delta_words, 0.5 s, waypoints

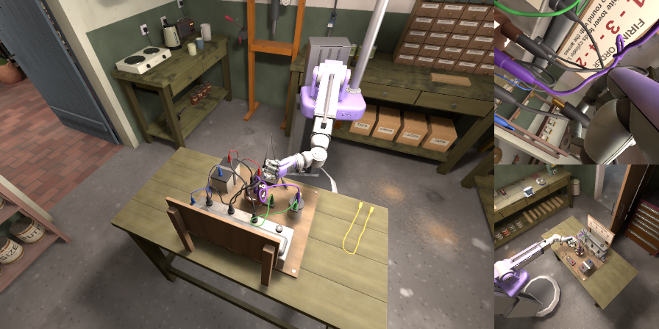R 43 682 641, -92 6 40, -40 -3 -92, 0, tips 18 35 104, 19 60 105, 7 33 70, -8 29 64, -17 31 57. Base. Camera 1762, -2 72 69, 100 2 0

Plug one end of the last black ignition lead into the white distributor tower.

R right 1 down 38 near 1 tipaway 2 tipright 1t501511493i503487492m500500500r500500498l501500501 B500500500
